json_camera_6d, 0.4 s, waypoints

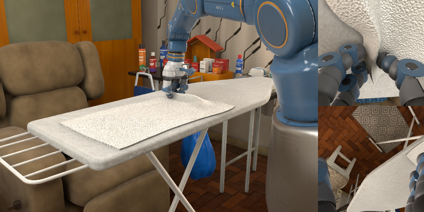R 400 -179 920, 1 96 28, -100 1 0, 115, tips 0 -72 116, 15 70 117, -15 70 117. L 54 -50 1162, -6 96 29, -70 17 -69, 9, tips 0 18 117, 16 -16 118, -15 -11 121. Camera 1179, -1 -96 -28
{"right": {"position": [0.400, -0.179, 0.920], "rotation": [-0.001, 0.276, -0.961, -1.000, 0.008, 0.004], "gripper": 0.115, "thumb": [0.000, -0.072, 0.116], "index": [0.015, 0.070, 0.117], "middle": [-0.015, 0.070, 0.117]}, "left": {"position": [0.054, -0.050, 1.162], "rotation": [0.709, 0.242, -0.662, -0.703, 0.169, -0.691], "gripper": 0.009, "thumb": [0.000, 0.018, 0.117], "index": [0.016, -0.016, 0.118], "middle": [-0.015, -0.011, 0.121]}}

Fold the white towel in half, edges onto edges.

{"right": {"position": [0.399, -0.179, 0.921], "rotation": [-0.001, 0.276, -0.961, -1.000, 0.009, 0.004], "gripper": 0.115, "thumb": [0.000, -0.072, 0.116], "index": [0.015, 0.070, 0.117], "middle": [-0.015, 0.070, 0.117]}, "left": {"position": [0.053, -0.048, 1.162], "rotation": [0.709, 0.239, -0.663, -0.703, 0.169, -0.691], "gripper": 0.003, "thumb": [0.000, 0.017, 0.115], "index": [0.015, -0.009, 0.119], "middle": [-0.015, -0.009, 0.119]}}
